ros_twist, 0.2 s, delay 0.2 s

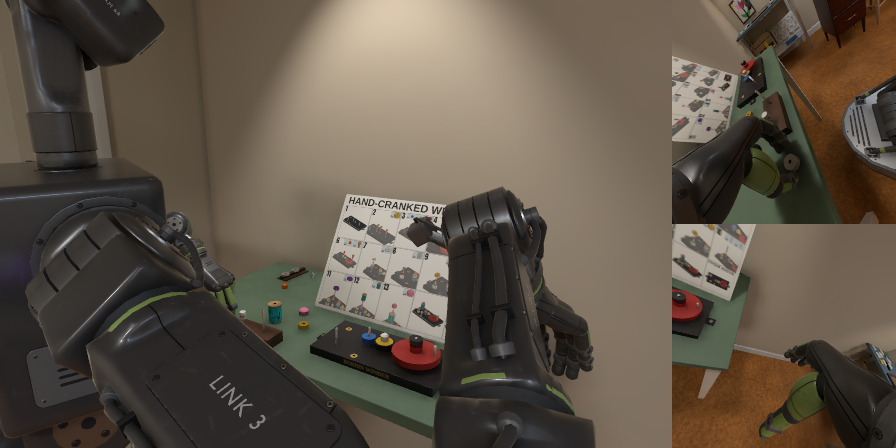R 432 -331 968, -1 0 -100, 100 1 -1, 96, tips 15 -12 123, 21 106 124, 4 106 125, -13 107 122, -28 104 102. L 254 315 825, 0 0 -100, -52 85 0, 35, tips 15 -22 124, 24 -72 125, 6 -72 125, -10 -40 66, -21 -39 59. Base. Camera 17 -589 1264, 52 82 -24, 85 -53 -1

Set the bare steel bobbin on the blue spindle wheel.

right_twist: {linear: {x: 0.000, y: 0.000, z: 0.000}, angular: {x: 0.00, y: 0.00, z: 0.00}}
right_gripper: {position: 0.096}
right_thumb: {thumb_x: 0.000, thumb_y: 0.000, thumb_z: 0.000}
right_index: {index_x: 0.000, index_y: 0.000, index_z: 0.000}
right_middle: {middle_x: 0.000, middle_y: 0.000, middle_z: 0.000}
right_ring: {ring_x: 0.000, ring_y: 0.000, ring_z: 0.000}
right_little: {little_x: 0.000, little_y: 0.000, little_z: 0.000}
left_twist: {linear: {x: 0.001, y: 0.001, z: -0.023}, angular: {x: 0.00, y: 0.00, z: 0.00}}
left_gripper: {position: 0.036}
left_thumb: {thumb_x: 0.000, thumb_y: 0.000, thumb_z: 0.000}
left_index: {index_x: 0.000, index_y: 0.000, index_z: 0.000}
left_middle: {middle_x: 0.000, middle_y: 0.000, middle_z: 0.000}
left_ring: {ring_x: 0.000, ring_y: 0.000, ring_z: 0.000}
left_little: {little_x: 0.000, little_y: 0.000, little_z: 0.000}
cmd_vel: {linear: {x: 0.000, y: 0.000}, angular: {z: 0.00}}
